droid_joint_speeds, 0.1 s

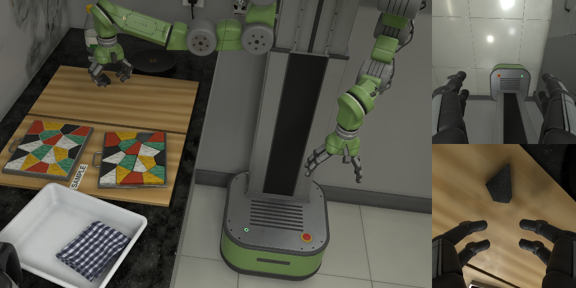R joints 88 -1 70 36 131 133 -85, 97 -667 53, 1 1 -100, -62 79 0, 48, tips 18 -33 130, 18 32 131, -18 33 130, -18 -32 131. L joints -22 -35 69 78 122 146 -127, 380 76 27, 0 0 -100, 0 -100 0, 126, tips 18 74 147, 18 -74 147, -18 -74 147, -18 74 147. Torso joints 710. Base. Camera 1402 -227 978, -75 -4 -66, -11 99 7

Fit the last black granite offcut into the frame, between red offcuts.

[0.25, 0.64, -0.43, -0.41, 0.20, -0.29, -0.60, 0.62, 0.000, 0.000, 0.000, 0.000, 0.000, 0.000, 0.000, 0.000, 0.000, 0.000, 0.000, 0.000, 0.00, 0.00, 0.00, 0.00, 0.00, 0.00, 0.00, 0.00, 0.000, 0.000, 0.000, 0.000, 0.000, 0.000, 0.000, 0.000, 0.000, 0.000, 0.000, 0.000, 0.000, 0.000, 0.000, 0.00]
